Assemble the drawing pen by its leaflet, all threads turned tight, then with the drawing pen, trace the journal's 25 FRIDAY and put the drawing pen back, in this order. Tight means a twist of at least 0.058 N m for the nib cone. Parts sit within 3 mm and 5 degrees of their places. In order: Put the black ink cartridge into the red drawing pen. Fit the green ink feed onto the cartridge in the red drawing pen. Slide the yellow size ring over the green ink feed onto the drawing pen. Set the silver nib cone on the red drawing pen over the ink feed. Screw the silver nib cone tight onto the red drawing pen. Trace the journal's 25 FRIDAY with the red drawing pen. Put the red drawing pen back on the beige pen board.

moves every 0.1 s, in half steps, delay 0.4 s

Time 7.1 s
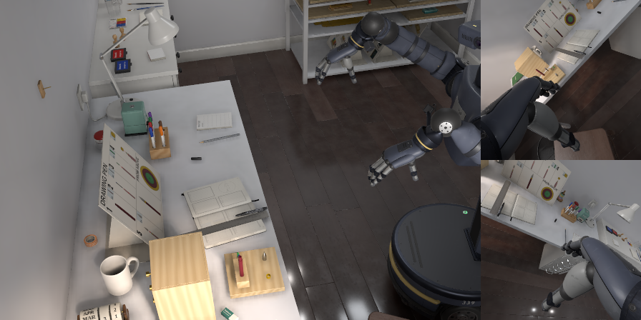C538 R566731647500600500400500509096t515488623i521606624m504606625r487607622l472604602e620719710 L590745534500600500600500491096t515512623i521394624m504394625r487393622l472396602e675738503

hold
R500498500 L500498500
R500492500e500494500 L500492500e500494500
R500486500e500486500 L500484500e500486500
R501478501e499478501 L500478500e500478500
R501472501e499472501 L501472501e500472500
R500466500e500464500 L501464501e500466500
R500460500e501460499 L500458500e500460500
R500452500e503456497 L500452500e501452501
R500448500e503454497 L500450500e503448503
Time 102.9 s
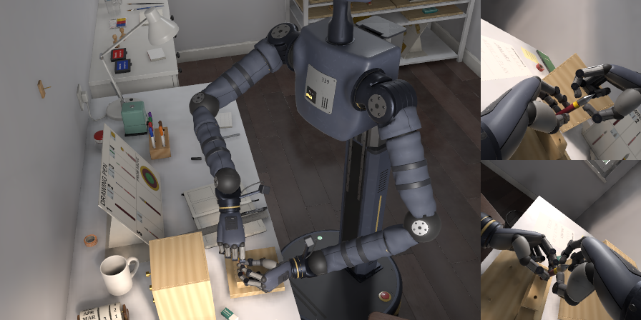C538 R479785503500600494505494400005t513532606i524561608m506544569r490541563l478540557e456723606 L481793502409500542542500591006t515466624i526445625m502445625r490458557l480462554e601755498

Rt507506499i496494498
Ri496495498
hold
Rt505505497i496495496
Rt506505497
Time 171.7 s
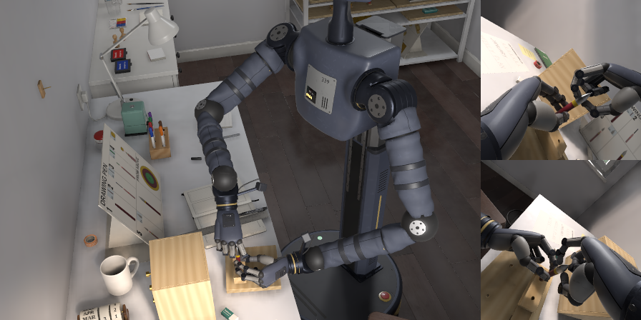C538 R477785506500600494505494400002t509534606i527559607m507544570r490541563l479540556e459733611 L479793506409500542542500591006t515463624i523442626m506442625r490458557l480462554e600757500

Rt501498501i498502501m500499504r500500502l500500502
Rm499499504r500499503l500499503
R500494500t503495501i497503500r500499503 Ll499500501
R500470500t501496500i497503500 Lt502478492i498511496m500511495
R497446506i498502499m500500501
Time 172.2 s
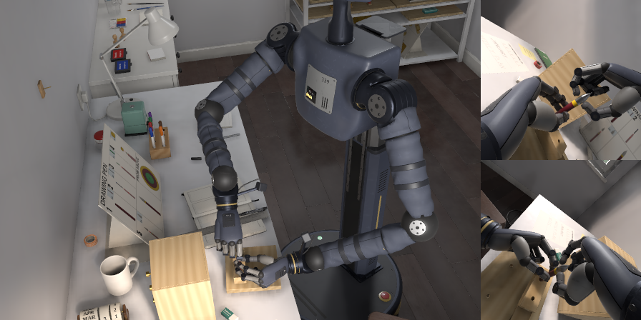C538 R477785506500600494505494400006t515532606i521563608m507544571r490541563l479540557e459733611 L479793506409500542542500591006t515463624i523442626m506442625r490458557l480462554e600757500

R486436526500502500500 Lt502478491m499511494
R475440551500506500500
R461462576500508500500
R452486591499508499500
R451498598499508499500e475492602
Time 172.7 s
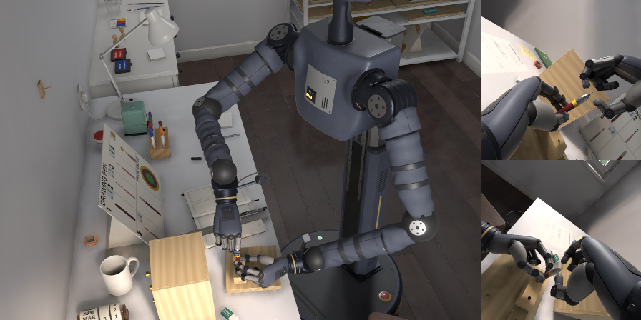C538 R476776508500600494505494400012t517527607i517566608m506543574r490540566l479539559e456729613 L479793506409500542542500591007t515463624i523442626m506442625r490458557l479462555e600757500

R451500598500510500500e481486602 L500498500
R451498595500510500500 L500484500
R451498595500508500500 L500468500
R451498598500508500500 L499440504496500501500
R451500598500510500500 L497422508487500504500
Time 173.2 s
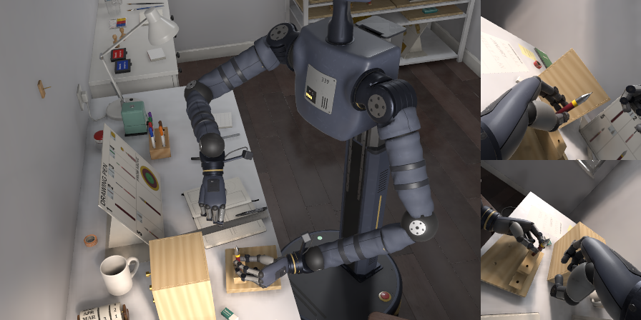C538 R464771531499600492497492400012t517527607i517566608m506543574r490540566l479539559e448726637 L479793506409500542542500591007t515463624i523442626m505442625r490458557l479462555e600757500

R451500595500510500500 L496434518476502507500
R451502595500510500500 L494456525468502510500
R452512593500510500500 L493468530463502511500
R452526593501510499500 L493470530462502510500
R454536589499510499500 L493470530462502510500
